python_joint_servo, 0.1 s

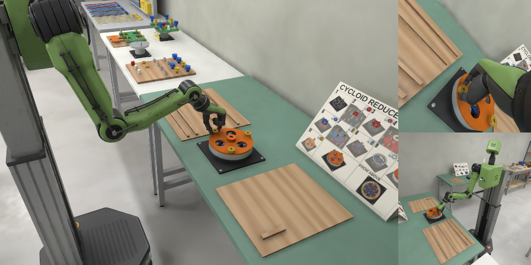R joints 9 1 100 -70 -12, 542 -172 917, 5 -14 -99, 99 16 3, 9, tips 14 30 124, 16 65 125, 7 44 68, -10 40 60. Torso joints 831. Base. Camera 49 -1018 1570, 37 74 -56, 90 -44 2
arm.servo_j([0.164, 0.018, 1.738, -1.217, -0.204])
arm.gripper.move(0.009)
arm.move_thumb(0.014, 0.030, 0.124)
arm.move_index(0.016, 0.065, 0.125)
arm.move_middle(0.007, 0.044, 0.068)
arm.move_ring(-0.010, 0.040, 0.060)
torso.move(0.831)
base.move(0.000, 0.000, 0.000)

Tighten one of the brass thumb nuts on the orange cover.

arm.servo_j([0.166, 0.032, 1.738, -1.226, -0.075])
arm.gripper.move(0.000)
arm.move_thumb(0.020, 0.070, 0.103)
arm.move_index(0.022, 0.026, 0.104)
arm.move_middle(0.007, 0.044, 0.065)
arm.move_ring(-0.010, 0.040, 0.058)
